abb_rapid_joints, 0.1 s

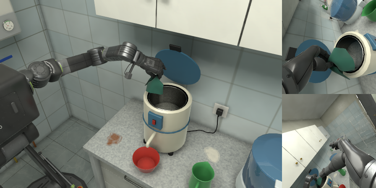R joints 113 54 -28 128 -96 74 -54, 271 -106 1471, 24 97 -10, 95 -22 22, 96, tips 15 -12 123, 21 106 124, 4 106 125, -13 107 122, -28 104 102. L joints 54 78 -27 103 42 -94 15, 440 582 1086, -11 51 -86, -95 -30 -5, 0, tips 17 -42 125, 21 -56 125, 6 -50 127, -12 -47 121, -28 -88 110. Torso joints 282. Camera 874 -232 1711, -42 66 -62, 85 53 -2
T_ROB_R: MoveAbsJ [112.8,54.1,-28.1,127.8,-96.0,74.3,-53.7], vmax, fine, tool0;
T_ROB_R: g_MoveTo 96.0;
T_ROB_R: Set_thumb [14.9,-12.0,123.1];
T_ROB_R: Set_index [21.1,105.6,124.2];
T_ROB_R: Set_middle [3.9,106.3,125.3];
T_ROB_R: Set_ring [-12.6,106.7,121.6];
T_ROB_R: Set_little [-28.2,104.3,102.2];
T_ROB_L: MoveAbsJ [54.2,77.8,-27.2,103.3,42.1,-93.6,15.5], vmax, fine, tool0;
T_ROB_L: g_MoveTo 0.0;
T_ROB_L: Set_thumb [17.0,-42.0,124.7];
T_ROB_L: Set_index [21.4,-56.3,125.2];
T_ROB_L: Set_middle [5.5,-50.1,127.0];
T_ROB_L: Set_ring [-12.3,-46.6,121.3];
T_ROB_L: Set_little [-27.9,-88.1,109.6];
Set_torso [281.6];

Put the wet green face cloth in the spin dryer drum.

T_ROB_R: MoveAbsJ [112.9,54.0,-28.1,127.7,-96.0,74.3,-53.7], vmax, fine, tool0;
T_ROB_L: MoveAbsJ [56.9,70.3,-30.2,95.4,33.9,-91.7,13.6], vmax, fine, tool0;
T_ROB_L: Set_thumb [19.7,-77.1,105.3];
T_ROB_L: Set_index [19.8,-39.2,117.6];
T_ROB_L: Set_middle [4.9,-36.6,119.6];
T_ROB_L: Set_ring [-12.4,-47.1,121.1];
T_ROB_L: Set_little [-27.8,-89.0,109.6];
